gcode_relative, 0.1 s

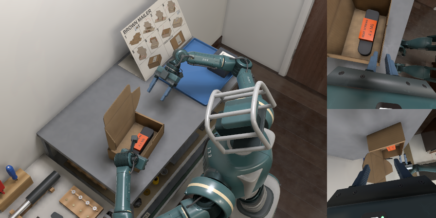R 488 -197 164, 16 81 -56, -98 19 -1, 69. L 405 98 96, 1 -58 -82, -100 1 -2, 22. Base. Camera -81 859 1666, 27 -53 -80, -88 -47 2

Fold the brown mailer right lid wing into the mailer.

T1 G91 G1 X17.0 Y-6.3 Z2.6 A3.0 B-0.2 C-0.6 S68.8
T2 G91 G1 X0.1 Y-4.4 Z-6.7
